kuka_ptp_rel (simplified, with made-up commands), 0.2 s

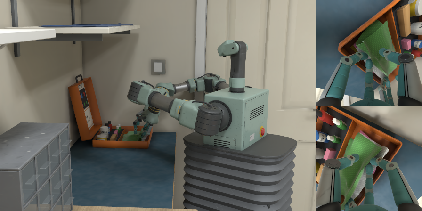R joints 98 37 -103 89 -127 74 8, 662 -211 64, 47 4 -88, -77 -48 -43, 23, tips 0 -36 147, 10 5 147, -10 6 147. L joints 101 -3 -106 81 -130 91 90, 579 -81 60, 43 6 -90, 78 48 40, 23, tips 0 36 147, 10 -6 147, -10 -6 147. Torso joints 312. Base. Camera -628 1514 643, 56 -80 -21, -82 -57 0

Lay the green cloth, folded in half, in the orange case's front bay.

R: PTP_REL {A1 1.56, A2 -0.18, A3 -0.47, A4 -0.40, A5 1.39, A6 2.12, A7 -1.99}
R: GRIP(23.5)
L: PTP_REL {A1 0.74, A2 0.31, A3 1.16, A4 -0.40, A5 1.98, A6 0.64, A7 -1.52}
L: GRIP(23.2)
